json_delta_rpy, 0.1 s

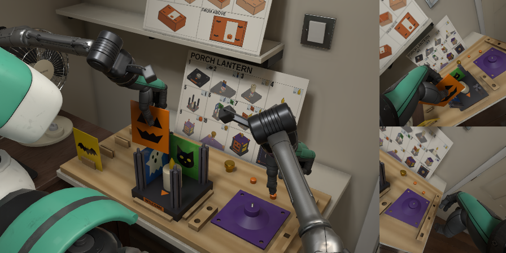R 493 -292 1045, 0 0 -100, 100 -6 0, 40, tips 15 19 124, 24 74 126, 7 74 125, -10 40 66, -21 40 59. L 457 23 1106, 1 0 -100, -100 6 0, 0, tips 15 -38 124, 21 -54 125, 4 -51 125, -12 -49 121, -27 -49 109. Base. Camera -119 -508 1556, 69 51 -52, 59 -81 0

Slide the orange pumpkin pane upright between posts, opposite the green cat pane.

{"right": {"grip": 0.42}, "left": {"position": {"x": -3.9, "y": -5.9, "z": -3.3}}}
